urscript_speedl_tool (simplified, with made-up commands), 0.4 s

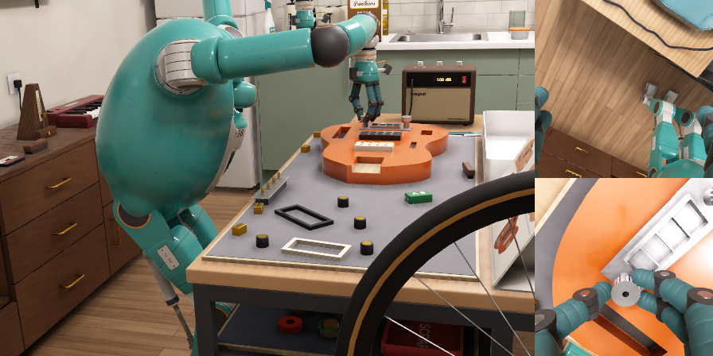R 243 379 1785, 0 100 0, 51 -1 -86, 17, tips 0 -18 145, 12 15 146, -12 18 146. L 112 270 2228, 0 100 0, 22 0 -98, 126, tips 0 75 145, 12 -74 147, -12 -74 147. Base. Camera 1324, -1 29 96, 100 4 0

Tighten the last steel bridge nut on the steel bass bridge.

right: speedl(in_tool([0.000, 0.000, -0.001, 0.00, 0.01, -0.01]), a=5)
right: rq_move(185)
right: set_thumb([0.000, -0.020, 0.001])
right: set_index([0.000, 0.029, 0.001])
right: set_middle([0.000, 0.013, 0.000])
left: speedl(in_tool([0.000, 0.000, 0.000, 0.00, 0.00, 0.00]), a=5)
left: rq_move(0)
left: set_thumb([0.000, 0.000, 0.000])
left: set_index([0.000, 0.000, 0.000])
left: set_middle([0.000, 0.000, 0.000])
set_base([0.000, 0.000, 0.000])
